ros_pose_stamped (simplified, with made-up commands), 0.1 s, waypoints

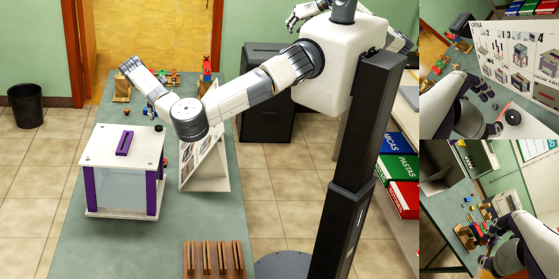R 428 -380 424, 42 -10 -90, 52 84 15, 22, tips 15 28 124, 24 65 125, 6 66 125, -10 41 66, -21 39 59. L 497 361 279, -7 4 -100, -24 97 6, 43, tips 15 -18 124, 24 -76 126, 6 -76 126, -10 -41 66, -21 -39 59. Base. Camera -586 1364 1134, 54 -64 -54, -75 -66 5
right_pose: {position: {x: 0.4283, y: -0.3803, z: 0.4239}, orientation: {x: 0.282, y: 0.933, z: 0.012, w: 0.223}}
right_gripper: {position: 0.0221}
right_thumb: {thumb_x: 0.0149, thumb_y: 0.0283, thumb_z: 0.1244}
right_index: {index_x: 0.0239, index_y: 0.0652, index_z: 0.1252}
right_middle: {middle_x: 0.0060, middle_y: 0.0656, middle_z: 0.1249}
right_ring: {ring_x: -0.0100, ring_y: 0.0407, ring_z: 0.0658}
right_little: {little_x: -0.0215, little_y: 0.0393, little_z: 0.0592}
left_pose: {position: {x: 0.4972, y: 0.3610, z: 0.2789}, orientation: {x: 0.123, y: -0.992, z: -0.026, w: 0.032}}
left_gripper: {position: 0.0433}
left_thumb: {thumb_x: 0.0154, thumb_y: -0.0177, thumb_z: 0.1243}
left_index: {index_x: 0.0235, index_y: -0.0756, index_z: 0.1255}
left_middle: {middle_x: 0.0059, middle_y: -0.0763, middle_z: 0.1256}
left_ring: {ring_x: -0.0095, ring_y: -0.0407, ring_z: 0.0657}
left_little: {little_x: -0.0210, little_y: -0.0395, little_z: 0.0593}
base: {forward: 0.0000, left: 0.0000, turn_left: 0.000}

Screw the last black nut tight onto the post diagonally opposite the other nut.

right_pose: {position: {x: 0.4295, y: -0.3802, z: 0.4234}, orientation: {x: 0.282, y: 0.933, z: 0.014, w: 0.222}}
right_gripper: {position: 0.0232}
right_thumb: {thumb_x: 0.0146, thumb_y: 0.0275, thumb_z: 0.1246}
right_index: {index_x: 0.0239, index_y: 0.0651, index_z: 0.1252}
right_middle: {middle_x: 0.0059, middle_y: 0.0663, middle_z: 0.1249}
right_ring: {ring_x: -0.0100, ring_y: 0.0406, ring_z: 0.0653}
right_little: {little_x: -0.0212, little_y: 0.0393, little_z: 0.0592}
left_pose: {position: {x: 0.5312, y: 0.3377, z: 0.2589}, orientation: {x: 0.351, y: -0.932, z: -0.054, w: 0.078}}
left_gripper: {position: 0.0432}
left_thumb: {thumb_x: 0.0156, thumb_y: -0.0170, thumb_z: 0.1242}
left_index: {index_x: 0.0244, index_y: -0.0755, index_z: 0.1257}
left_middle: {middle_x: 0.0052, middle_y: -0.0769, middle_z: 0.1246}
left_little: {little_x: -0.0217, little_y: -0.0395, little_z: 0.0589}
